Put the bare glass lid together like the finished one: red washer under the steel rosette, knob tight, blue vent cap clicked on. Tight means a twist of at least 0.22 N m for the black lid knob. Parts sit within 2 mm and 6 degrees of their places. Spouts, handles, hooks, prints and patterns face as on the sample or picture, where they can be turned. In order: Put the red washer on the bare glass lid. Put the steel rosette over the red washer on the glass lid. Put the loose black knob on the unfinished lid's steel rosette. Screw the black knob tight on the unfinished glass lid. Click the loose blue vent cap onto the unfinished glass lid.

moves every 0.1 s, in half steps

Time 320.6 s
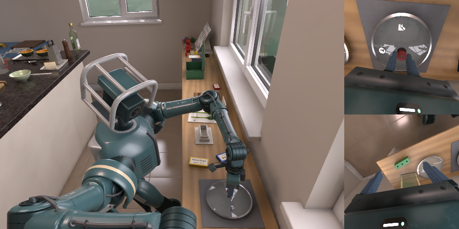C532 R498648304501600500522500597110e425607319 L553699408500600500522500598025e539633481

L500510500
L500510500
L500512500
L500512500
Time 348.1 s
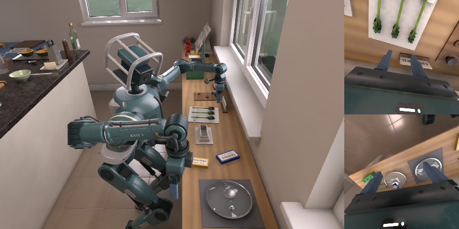C532 R500648378501600500523500597110e427607393 L571690587500600500508500600050e511647630

L516502610e469508519
L516504610500496500500e474510516
L516502610e477508513
L517502612502496499500e483502508
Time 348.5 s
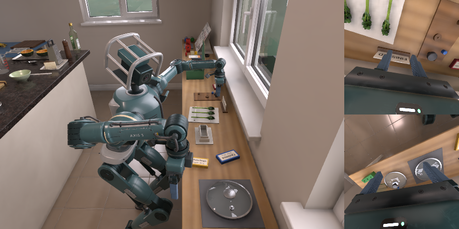C532 R500648378501600500523500597110e427607393 L574690607500600499506501600050e505649633

L517504612e491502505
L516508607502496499500
L515528596
L513546577502496499500
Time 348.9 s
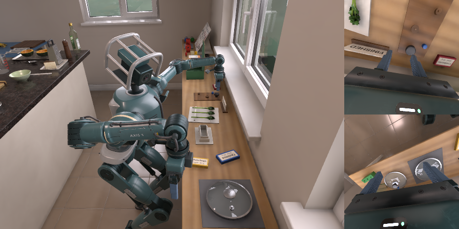C532 R500648378501600500523500597110e427607393 L578693632500600499504501600050e504649634

L509556547
L504550517
L500530503
hold
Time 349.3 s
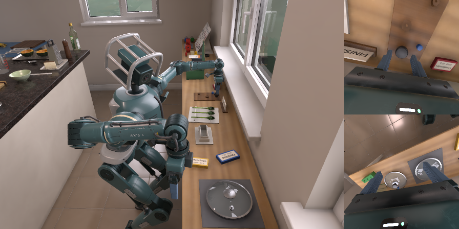C532 R500648378501600500523500597110e427607393 L579702638500600500502500600050e504651634

hold
hold
L502510499
L500522500
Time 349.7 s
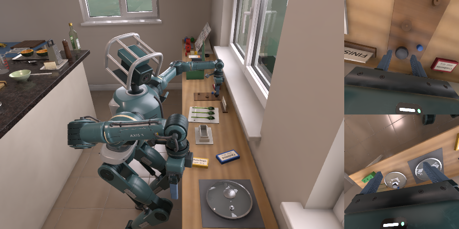C532 R500648378501600500523500597110e427607393 L579704638500600500502500600050e504651634

L500530500
L500528500
L500522500
L500514500
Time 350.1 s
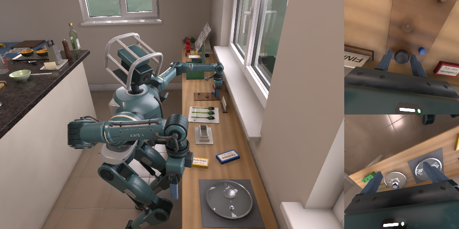C532 R500648378501600500523500597110e427607393 L579709638500600500502500600050e504652634

L500510500
L500506500
hold
hold
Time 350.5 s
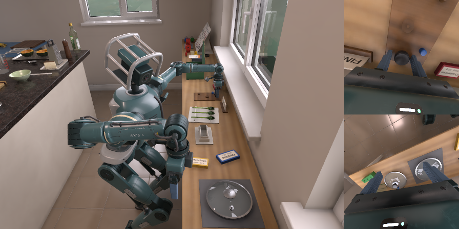C532 R500648378501600500523500597110e427607393 L579710638500600500502500600050e504653634

L500500500500500500474
hold
hold
hold
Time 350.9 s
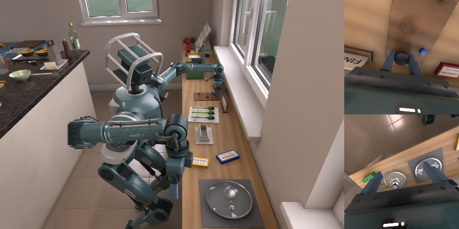C532 R500648378501600500523500597110e427607393 L579710638500600500502500600036e504653634

hold
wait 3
L500482500
L500462500
L500436500
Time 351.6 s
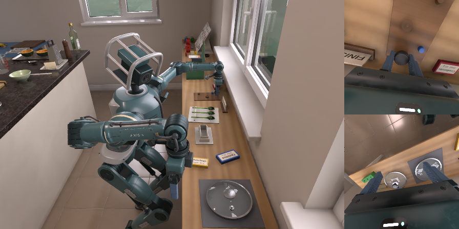C532 R500648378501600500523500597110e427607393 L579705638500600500502500600036e504652634

L500420497
L500410484
L498414468
L495438443e502480496
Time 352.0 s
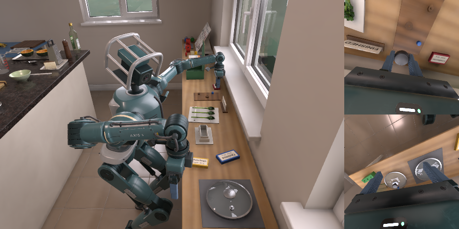C532 R500648378501600500523500597110e427607393 L579687634501600500502500600036e505649633

L493466427
L492488432
L493498449
L496502473
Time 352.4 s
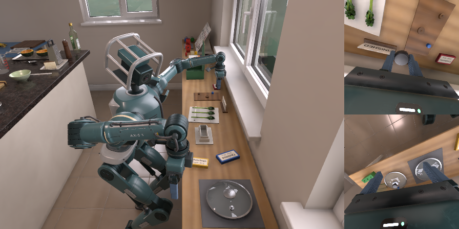C532 R500648378501600500523500597110e427607394 L577684621500600500502500600036e505647633

hold
hold
hold
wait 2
B500498500
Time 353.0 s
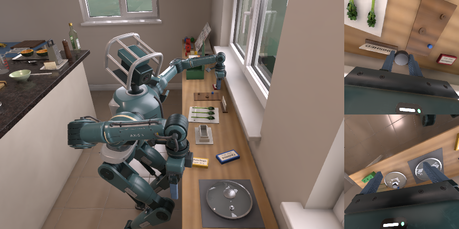C532 R500648378501600500523500597110e427607394 L577685621500600500502500600036e505647633

B501495500
L500498500 B502490500
B503485500
B503481500
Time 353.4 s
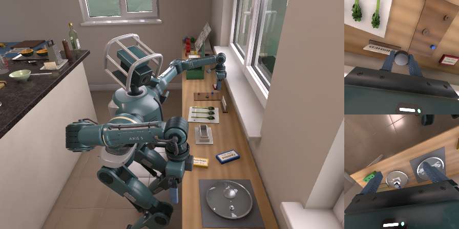C532 R499648373501600500523500597110e427607390 L577685616500600500502500600036e505647629

B504477500
B504474500
B505470500
B506468500
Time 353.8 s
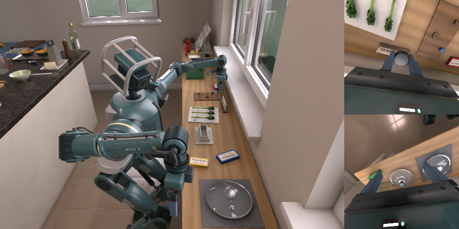C532 R499648361501600500523500597110e426607379 L576684605500600500502500600036e504647618

B506465500
B506463500
B506462500
B507461500
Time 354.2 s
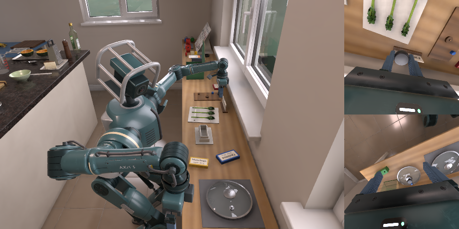C532 R498648346501600500523500597110e425607364 L575684589500600500502500600036e503647603

B507461500
B507460501
B507461501
B506462500
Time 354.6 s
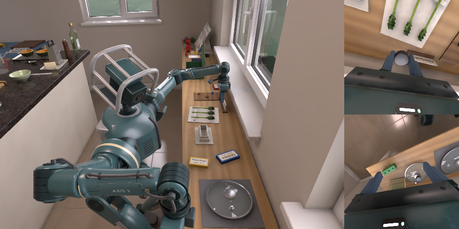C532 R497648331501600500523500597110e425607347 L574684574500600500502500600036e502647586

B506464499
B506465500
B506468500
B505471500
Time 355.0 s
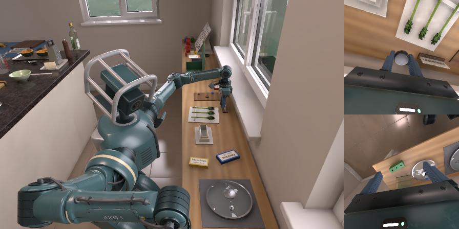C532 R496649314501600500523500597110e424607332 L573684558500600500502500600036e501647571

B504474500
B504477500
B503481500
B503486500
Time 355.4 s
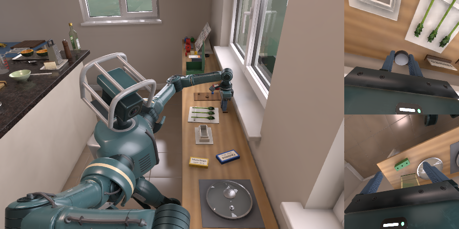C532 R495649306501600500523500597110e423607322 L573684549500600500502500600036e501647561

B502490500
B501494500
hold
hold
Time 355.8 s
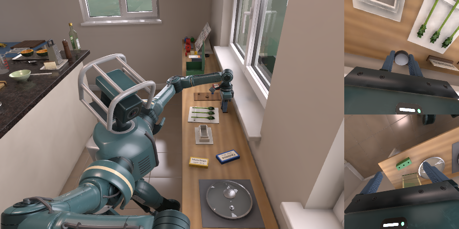C532 R495648303501600500523500597110e423607319 L572684546500600500502500600036e500647559

hold
hold
hold
L498500481500490500500
L493500459500478500500
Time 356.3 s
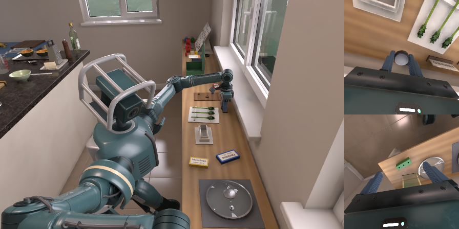C532 R495648303501600500523500597110e423607319 L572684546500600500502500600036e500647559

L491500431500474500500
L489500412500474500500
L486500399500474500500
L484500393498474501500
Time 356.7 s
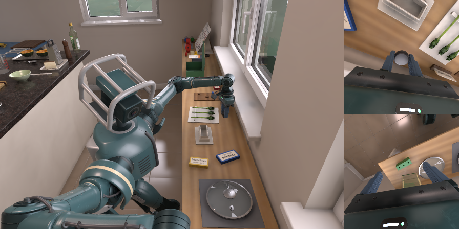C532 R495648303501600500523500597110e423607319 L570685528500600501481499598036e503647557

L485500392498472501500
L485498392500472500500e534480475
L485500392500472500500e536476471
L485500392499474498500
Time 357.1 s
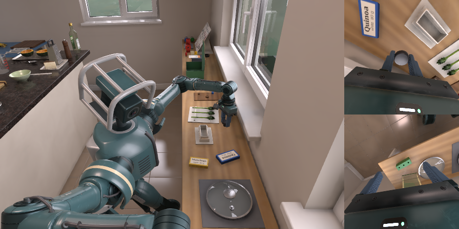C532 R495648303501600500523500597110e423607319 L567684506500600501462499592036e510643552

L485500392498474501500
L485498392498474501500
L485500392500472500500
L484500393500472500500e548476441
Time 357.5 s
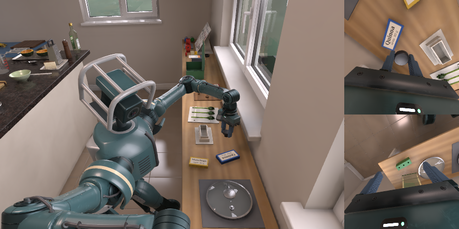C532 R495648303501600500523500597110e423608319 L564684483500600501445499584036e520640543

L484500393499472498500e544474440
L486500393499474498500e543474432
L485500392500474500500
L485500392498474501500
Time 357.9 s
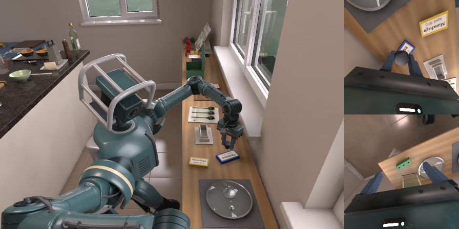C532 R495648303501600500523500597110e423607319 L560685460500600501430500572036e529635528

L485500392499472498500
L485500392499472498500
L485500392500474500500
L486500393500474500500e519484405
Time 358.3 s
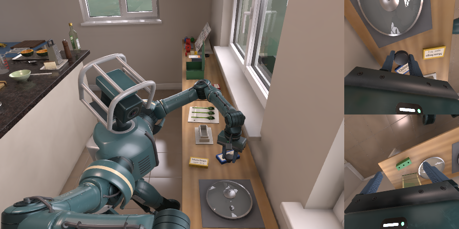C532 R495648303501600500523500597110e423607319 L557685438500600501418500557036e536632509

L486500393499474498500e512484403
L485500394499474498500e507490403
L484514400500474500500e504500405
L489526412500474500500
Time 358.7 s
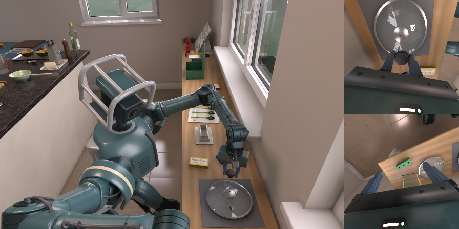C532 R495648303501600500523500597110e423608319 L554685416500600501408500540036e538630489

L492538442497484500500
L497540474497494500500
L499526496
hold
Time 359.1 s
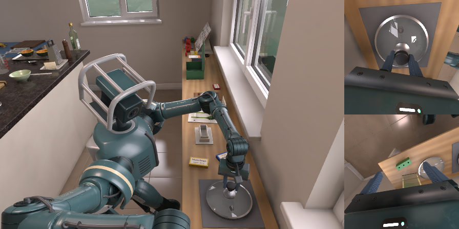C532 R495648303501600500523500597110e423607319 L553693408500600500406500533036e539634481

hold
hold
L501502502
L501504502
L498508501
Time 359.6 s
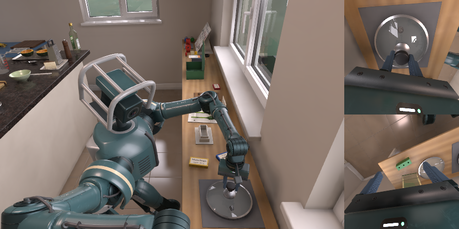C532 R495648303501600500523500597110e423607319 L553693408500600500406500533036e539634482

L498510501
L500510500
L501510502
L500510500
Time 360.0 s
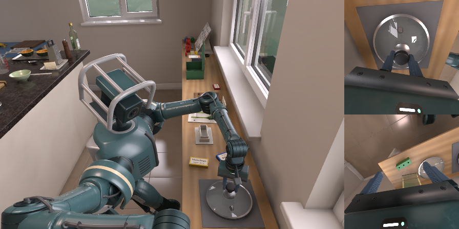C532 R495648303501600500523500597110e423607319 L553695408500600500406500533036e539635482

L500510500
L500510500
hold
L500502500
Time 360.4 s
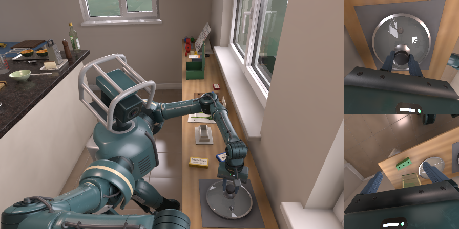C532 R495648303501600500523500597110e423607319 L553697408500600499406500533036e539636482

hold
hold
L500502500
hold
L500504500
L500506500
hold
L500500500
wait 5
L500502500501546502500
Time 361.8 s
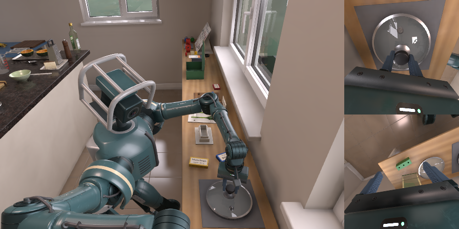C532 R495648303501600500523500597110e423607319 L553697408500600500407500535036e539636482

L500504500501592502500
L500504500501616502500e503514500
L500504500501618502500
L500504500501618502500
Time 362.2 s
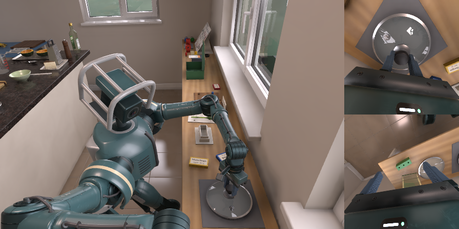C532 R495648303501600500523500597110e423607319 L553697408500600500461500592036e540639482

L500504500501612502500e501510502
L500504500501586502500
L500504500501558502500
L500504500501544502500
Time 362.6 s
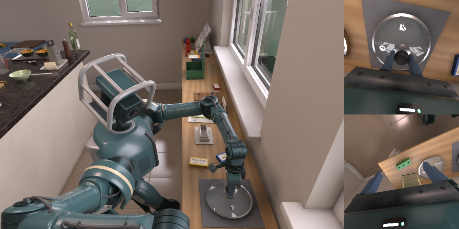C532 R495648303501600500523500597110e423607319 L553697408500600500516500599036e540640482

L500504500501540502500
L500504500501540502500
L500504500501544502500
L500504500500570503500
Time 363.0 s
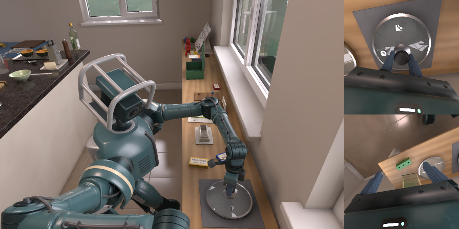C532 R495648303501600500523500597110e423607319 L553697408500600500546500589036e541642482

L500504500498598501500e501506502
L500504500498614501500
L500504500498616501500
L499504498498616501500e501510502
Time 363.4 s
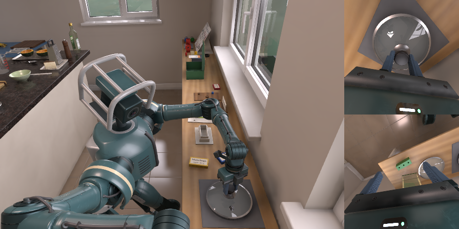C532 R495648303501600500523500597110e423608319 L553697408500600500592500539036e541643482

L499504498500612503500
L499504498500588503500
L500504500500560503500
L500504500500544503500
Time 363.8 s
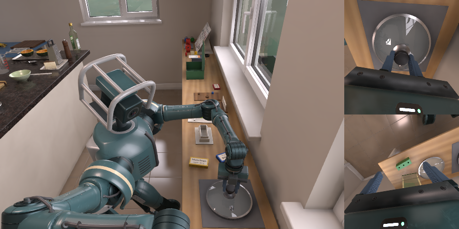C532 R495648303501600500523500597110e423608319 L553697408501600500596499474036e541645482

L500504500500540503500
L500504500500538503500
L499504498500544503500e500500500
L499504498500570503500
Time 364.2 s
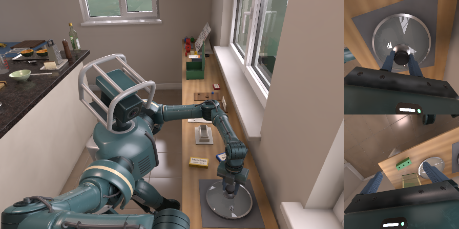C532 R495648303501600500523500597110e423608319 L553697408501600500584499445036e541645482

L499504498500598503500
L500504500500614503500e501510502
L500504500500618503500
L500504500500618503500
